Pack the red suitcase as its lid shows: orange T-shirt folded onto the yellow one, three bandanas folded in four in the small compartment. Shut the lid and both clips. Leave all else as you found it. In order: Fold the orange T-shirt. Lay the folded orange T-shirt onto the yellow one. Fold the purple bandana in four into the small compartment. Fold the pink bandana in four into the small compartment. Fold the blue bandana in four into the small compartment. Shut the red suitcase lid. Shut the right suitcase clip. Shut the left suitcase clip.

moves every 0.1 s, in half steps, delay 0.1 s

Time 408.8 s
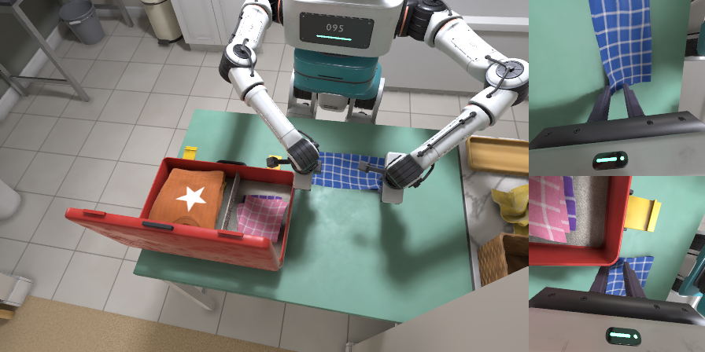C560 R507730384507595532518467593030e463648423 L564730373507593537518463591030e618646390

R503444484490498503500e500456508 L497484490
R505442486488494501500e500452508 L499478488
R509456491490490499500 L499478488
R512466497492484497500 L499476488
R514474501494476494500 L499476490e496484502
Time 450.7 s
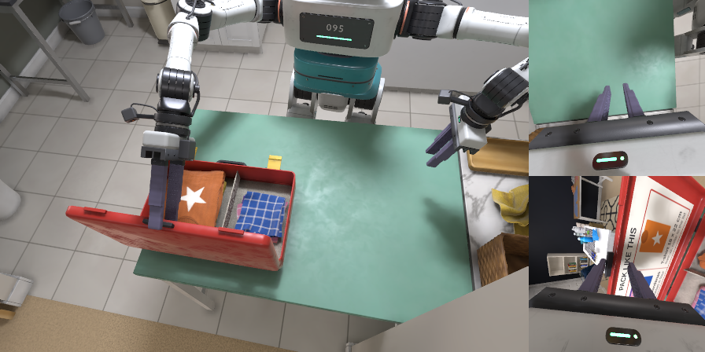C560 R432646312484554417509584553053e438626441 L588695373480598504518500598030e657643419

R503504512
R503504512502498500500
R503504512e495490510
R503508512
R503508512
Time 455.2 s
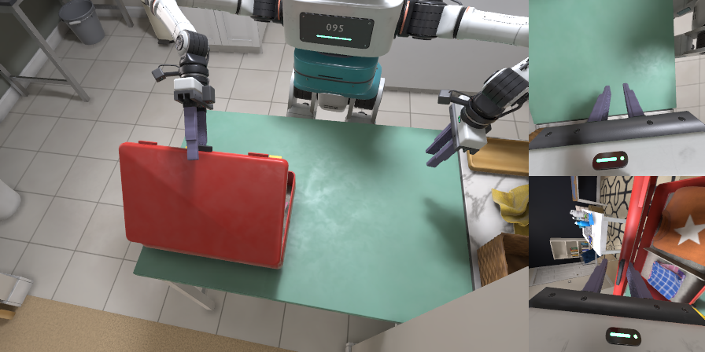C560 R441660358500551414509586550045e408630483 L588695373480598504518500598030e657642419

R506522526
R503522522500498498500
R503520522500496498500
R505520522498496498497
R505520520
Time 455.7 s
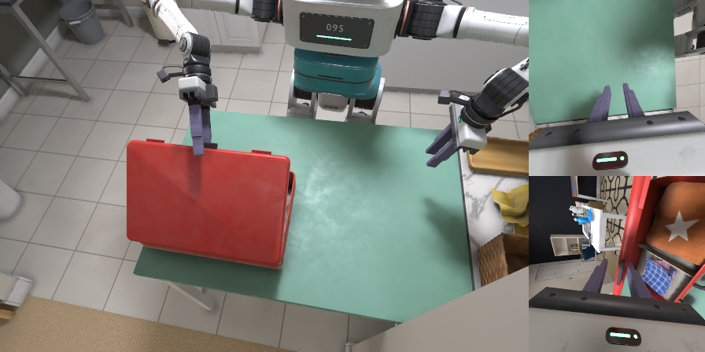C560 R442665364504549413509587549045e405635489 L588695373480598504518500598030e657642419

R503518516500498500500e497506516
R503510510500498500500
hold
hold
hold
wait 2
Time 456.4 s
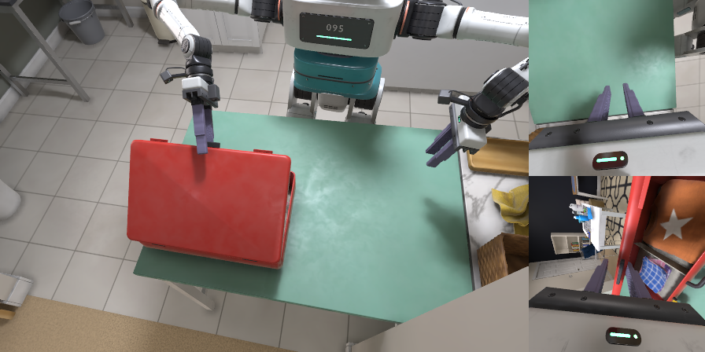C560 R443668367505549413509587549042e405637493 L588695373480598504518500598030e657643419

R500504506
R503510512498498498500
R503514514
R503514516498498498500
R503516516
R503518518498496498500
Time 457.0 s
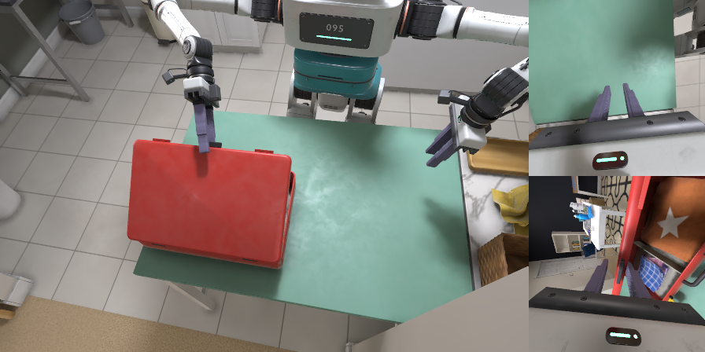C560 R443671370506547412509587548042e404640496 L588695373480598504518500598030e657643419

R503520518
R503522518498496498500
R505522516
R503524516498498498500
R503524516498496498500
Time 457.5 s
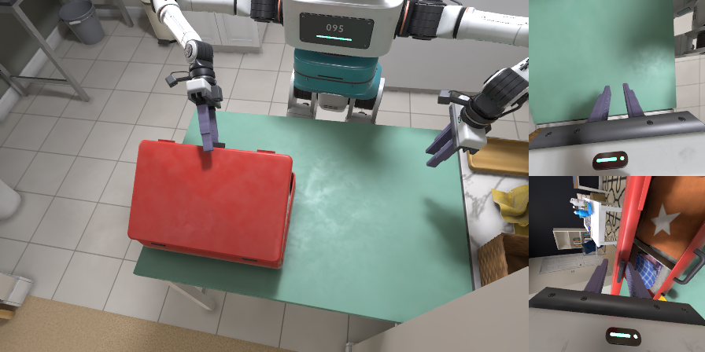C560 R444677375510546411509588546042e403645501 L588695373480598504518500598030e657643419

R503526516498496498500
R503528514498496498500
R503528512
R503528510498496498500
R503528510
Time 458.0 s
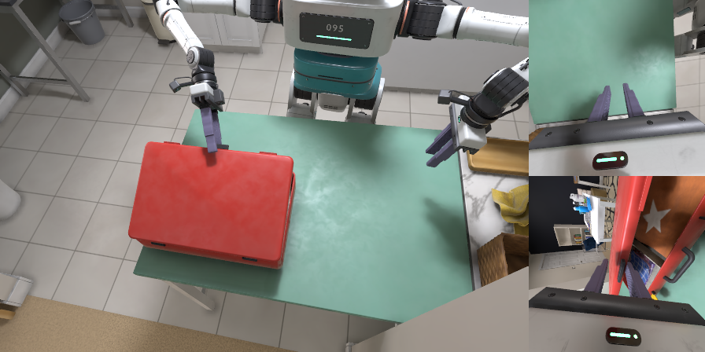C560 R445684379513544411509589545042e403650506 L588695373480598504518500598030e657643419

R503530512498498500500
R503528512498498500497
R503526512498496498500
R503526512
R503524512500498498500
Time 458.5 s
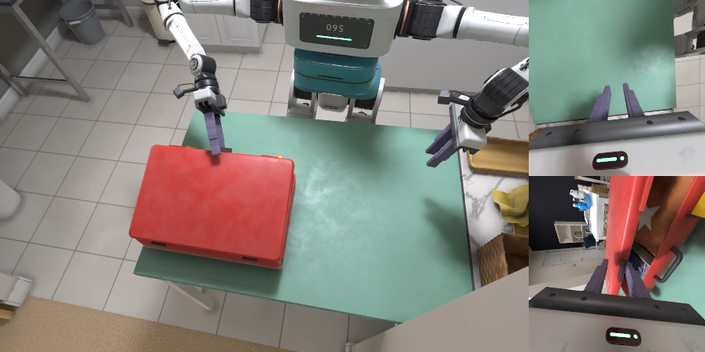C560 R445692382516542411508590543039e403653509 L588695373480598504518500598030e657643419

R503520514
R503516516500498500500
R503512516
R503508516500500500497
R503506514
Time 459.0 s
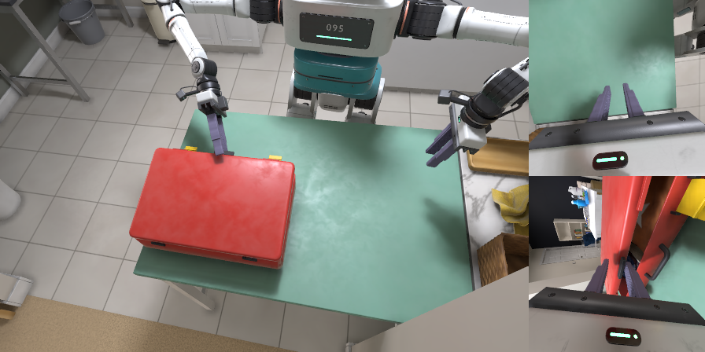C560 R446697385518541411508590543039e403655513 L588695373480598504518500598030e657643419

R503502510
hold
R500500500
hold
hold
hold
